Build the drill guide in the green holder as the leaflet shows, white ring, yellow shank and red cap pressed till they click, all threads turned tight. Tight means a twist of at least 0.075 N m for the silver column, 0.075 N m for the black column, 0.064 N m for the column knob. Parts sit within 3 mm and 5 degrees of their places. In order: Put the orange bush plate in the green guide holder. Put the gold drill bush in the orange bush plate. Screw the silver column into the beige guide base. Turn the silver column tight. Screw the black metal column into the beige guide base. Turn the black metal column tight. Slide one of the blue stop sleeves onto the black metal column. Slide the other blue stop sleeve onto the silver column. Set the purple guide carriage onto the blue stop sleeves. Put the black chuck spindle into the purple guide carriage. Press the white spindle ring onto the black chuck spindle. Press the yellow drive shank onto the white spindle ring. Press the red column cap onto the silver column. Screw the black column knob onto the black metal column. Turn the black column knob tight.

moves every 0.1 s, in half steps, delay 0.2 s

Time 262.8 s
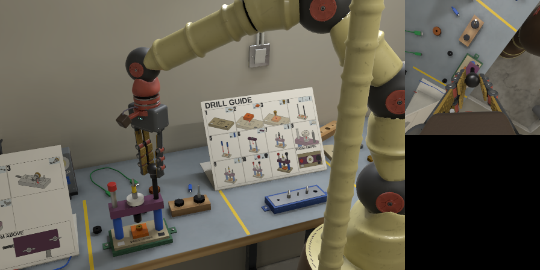C526 R463640475500600500575500434031e559535447

R504498498500604500500
R504498498500566500500
R504498498500526500500
hold
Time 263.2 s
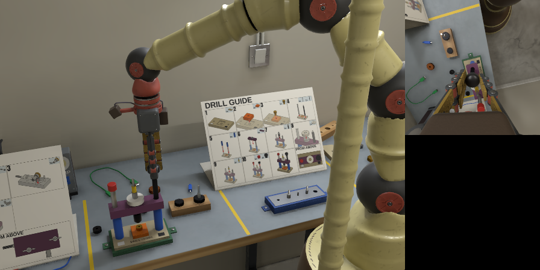C526 R463640475500600500503500400031e559535447

hold
R504498498500498500512
hold
hold
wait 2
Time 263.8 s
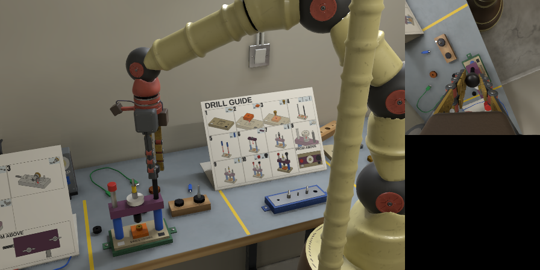C526 R463640475500600500492500400031e559535447

hold
R502496498500492500500
R502496498500454500500
R502494500500412500500
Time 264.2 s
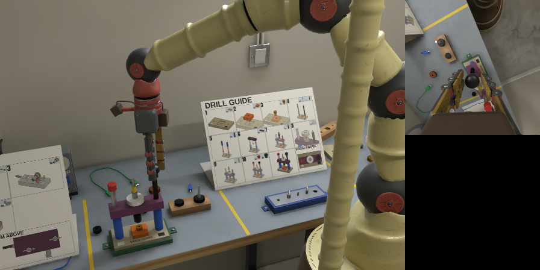C526 R464641475500600500492500400043e559535447

R502494500500390500500
R502496500500386500500
R502496498500386502500
R502494498498386502500
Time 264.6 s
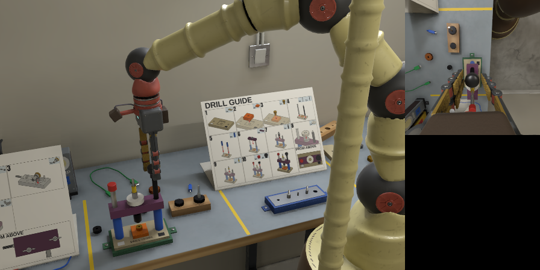C526 R464640475500600500544500410043e558535447

R504494500500388500500
R504496500500388500500
R502498498500386500500
R502496498500386500500
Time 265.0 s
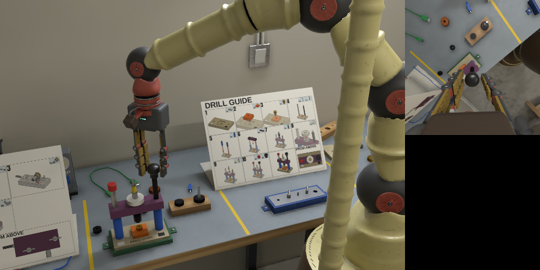C526 R464640475500600500596500473043e559535447

R502496500500386500500
R504496500500386500500
R504496500500388500500
R502496498500388500500
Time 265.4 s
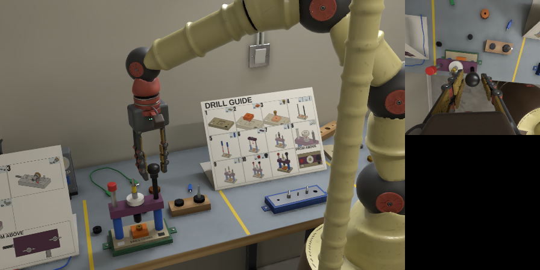C526 R463640475500600500584500554043e559535447

R502496498500386500500
R502496498500386500500
R502496498500386502500
R502496498500388502500
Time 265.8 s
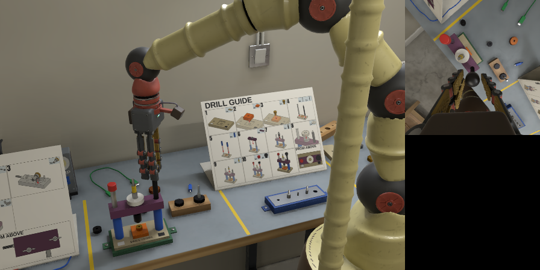C526 R463640475500600500516500599043e558535447

R504496500500388500500
R504496500500386500500
R502498498500386500500
R502496498500386500500
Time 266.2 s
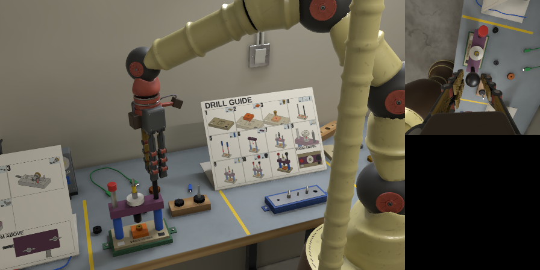C526 R463640475500600500437500578043e558535447

R502496498500386502500
R504496498500388502500
R504496498500388500500
R502496498500386500500
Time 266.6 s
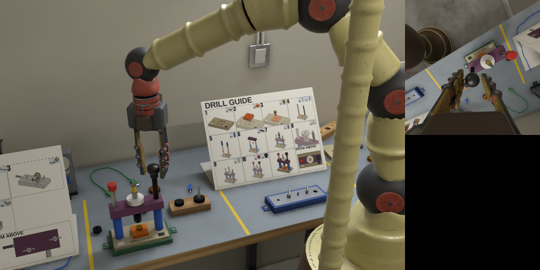C526 R463640475500600500400500504043e558535447

R502498498500386500500
R504498498500394502500
R504496498500434502500
R504494500500476500500
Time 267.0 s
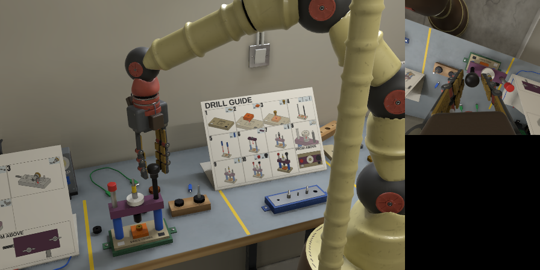C526 R463640475500600500430500428043e558535447

hold
hold
hold
hold
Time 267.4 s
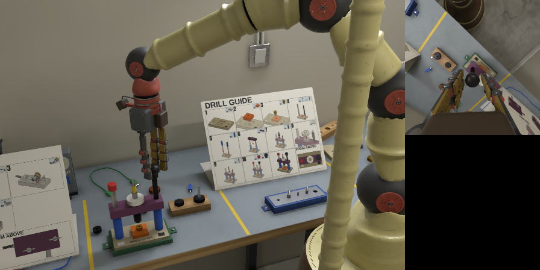C526 R463640475500600500454500411043e558535447

R504496498500500502480
hold
hold
hold
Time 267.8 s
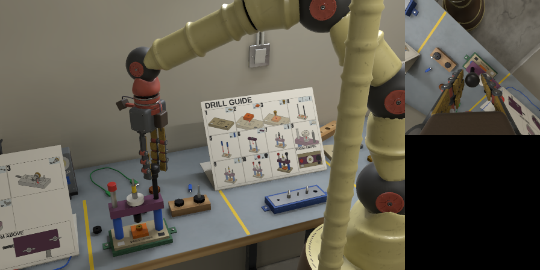C526 R463640475500600500454500411043e559535447

hold
hold
hold
hold
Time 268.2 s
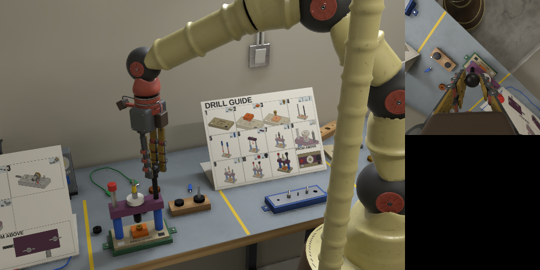C526 R463640475500600500454499411032e559535447

hold
hold
R502496498500526500500
R502496498500570500490
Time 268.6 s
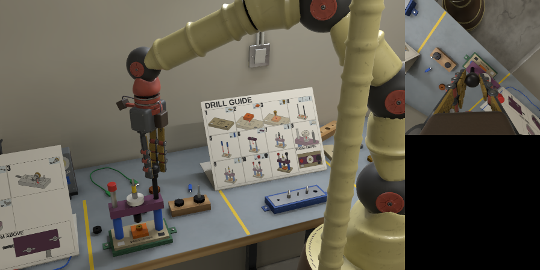C526 R463640475499600500454499411031e559535447

R502496498500602500500
R502496498500612500500
R502496500500612500500
R504496500500612500500
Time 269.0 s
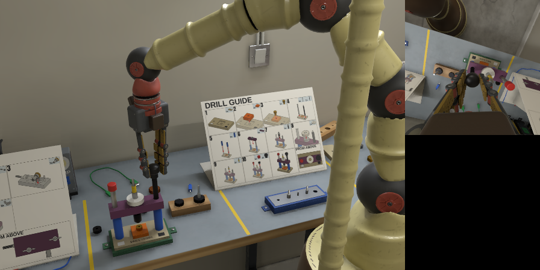C526 R463640475499600500415499448031e559535447

R504496500500614500500
R504496500500614500500
R504496500500614498500
R504496500500614500500
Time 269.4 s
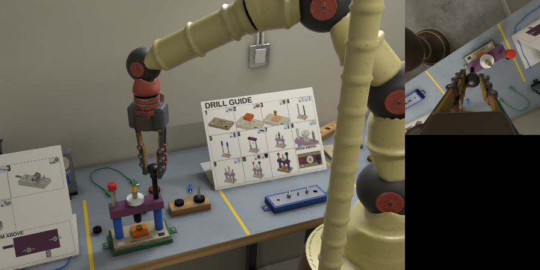C526 R463640475499600500404499529031e559535447

R504496498500614500500
R504496498500612500500
R504496498500612500500
R506496498498614500500
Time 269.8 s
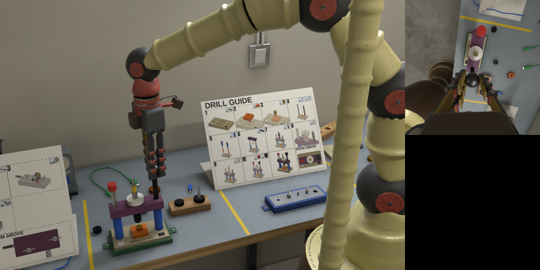C526 R463640475500600500458499591031e559535447

R506496498498614500500
R506496498500614500500
R506496498500614500500
R504496498498614500500
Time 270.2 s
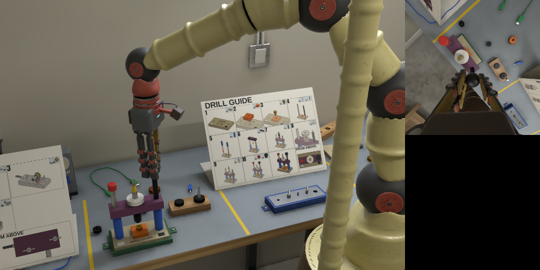C526 R463640475500600500539500592031e559535447

R504496498498614500500
R504496496500612500500
R504496496500612500500
R504496496500614500500
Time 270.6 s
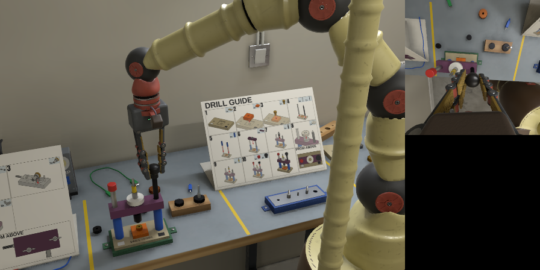C526 R463640475500600500595500532031e558535447

R504496498500614500500
R504496496500614500500
R504496496500614500500
R502496496500614500500
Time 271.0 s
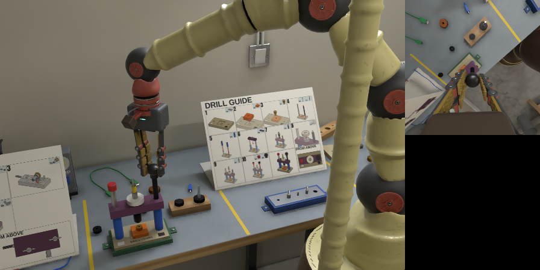C526 R463640475500600500587500451031e558535447

R502496498500612500500
R502496498500612500500
R502496498500588500500
R502496498500544500500
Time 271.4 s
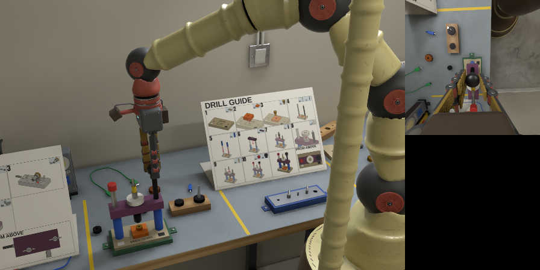C526 R463640475500600500522500402031e558535447

hold
hold
R502494498500500500512
hold
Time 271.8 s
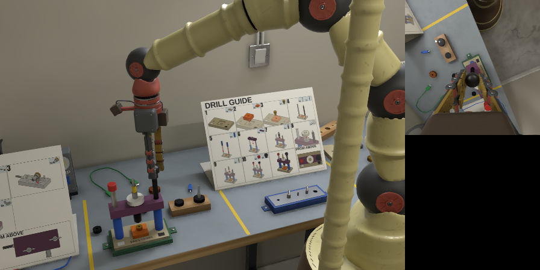C526 R463640475500600500492500400031e558535447

hold
hold
hold
hold
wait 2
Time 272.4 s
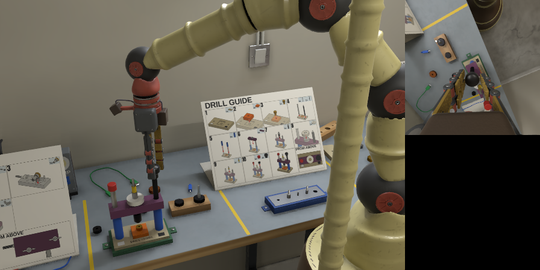C526 R463640475500600500492500400041e558535447

R504498498500492500500
R504498498500454500500
R504496498500412500500
R504496498500390502500
